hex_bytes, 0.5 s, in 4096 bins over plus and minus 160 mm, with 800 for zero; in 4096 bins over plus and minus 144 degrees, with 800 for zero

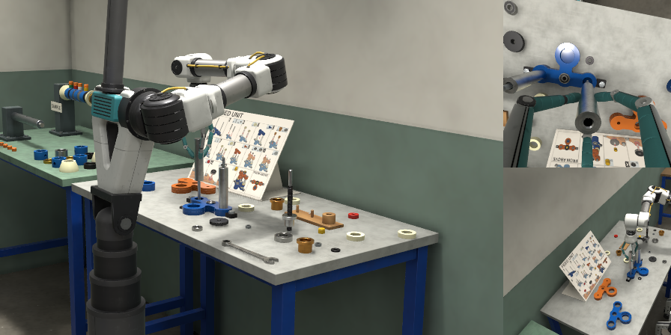R -166 474 2449, 0 100 0, -29 0 96, 23, tips 0 -17 198, 16 10 199, -15 9 198. Base. Camera 644, 0 21 98, 100 -1 0

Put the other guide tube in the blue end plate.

808800A76800800800F4880080080080F7FC7FE80E80A7F4800800800
